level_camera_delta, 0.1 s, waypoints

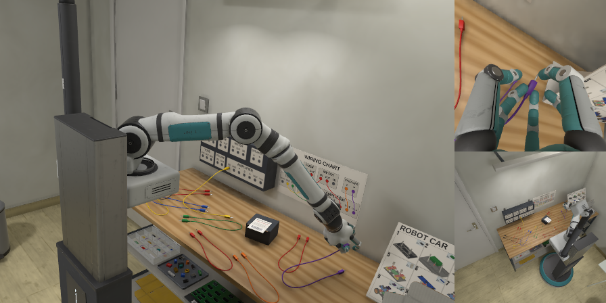R 518 773 1201, 52 76 39, 37 22 -90, 40, tips 0 -36 147, 35 -11 147, 21 29 147, 1 12 145, -7 -9 145. Base. Camera 1688, 3 34 94, 100 -9 0

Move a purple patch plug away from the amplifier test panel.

R508591485500500500485t500500500i500500500m500500500r497487495l505512495 B500500500
